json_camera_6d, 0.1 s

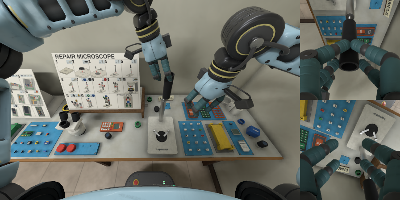R 169 25 345, 0 64 77, -92 30 -25, 33, tips 19 -24 131, 19 25 131, -19 24 131, -19 -25 131. L 50 -88 362, 38 60 70, 2 -76 65, 0, tips 19 8 128, 19 -7 127, -19 -23 131, -19 20 132. Base. Head 0 50. Camera 1369, 0 -64 -77
{"right": {"position": [0.169, 0.025, 0.345], "rotation": [0.396, 0.705, -0.589, -0.918, 0.303, -0.255], "gripper": 0.033, "thumb": [0.019, -0.024, 0.131], "index": [0.019, 0.025, 0.131], "middle": [-0.019, 0.024, 0.131], "ring": [-0.019, -0.025, 0.131]}, "left": {"position": [0.050, -0.088, 0.362], "rotation": [-0.926, 0.230, 0.298, 0.019, -0.763, 0.646], "gripper": 0.000, "thumb": [0.019, 0.008, 0.128], "index": [0.019, -0.007, 0.127], "middle": [-0.019, -0.023, 0.131], "ring": [-0.019, 0.020, 0.132]}, "base": [0.000, 0.000, 0.000], "head": [-0.001, 0.872]}

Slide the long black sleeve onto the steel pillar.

{"right": {"position": [0.169, 0.025, 0.345], "rotation": [0.396, 0.705, -0.589, -0.918, 0.303, -0.254], "gripper": 0.033, "thumb": [0.019, -0.024, 0.131], "index": [0.019, 0.025, 0.131], "middle": [-0.019, 0.024, 0.131], "ring": [-0.019, -0.024, 0.131]}, "left": {"position": [0.048, -0.087, 0.363], "rotation": [-0.926, 0.230, 0.299, 0.019, -0.763, 0.646], "gripper": 0.000, "thumb": [0.019, 0.002, 0.125], "index": [0.019, 0.002, 0.122], "middle": [-0.019, 0.001, 0.122], "ring": [-0.019, -0.003, 0.122]}, "base": [0.000, 0.000, 0.000], "head": [-0.003, 0.871]}
